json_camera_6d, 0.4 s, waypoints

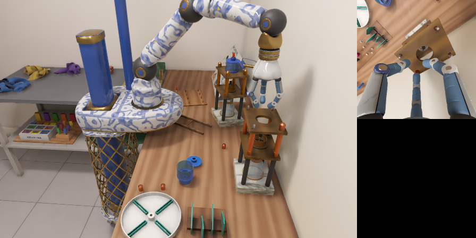R 284 -55 824, 6 88 48, 95 -19 23, 31, tips 0 -24 147, 20 12 147, -20 12 146. Base. Camera 762, -1 -85 -53
{"arm": {"position": [0.284, -0.055, 0.824], "rotation": [-0.293, -0.441, 0.849, 0.955, -0.187, 0.232], "gripper": 0.031, "thumb": [0.000, -0.024, 0.147], "index": [0.020, 0.012, 0.147], "middle": [-0.020, 0.012, 0.146]}, "base": [0.000, 0.000, 0.000]}

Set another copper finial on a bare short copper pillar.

{"arm": {"position": [0.196, -0.035, 0.941], "rotation": [-0.015, -0.502, 0.865, 0.999, -0.036, -0.004], "gripper": 0.033, "thumb": [0.000, -0.023, 0.147], "index": [0.021, 0.012, 0.147], "middle": [-0.021, 0.012, 0.146]}, "base": [0.000, 0.000, 0.000]}
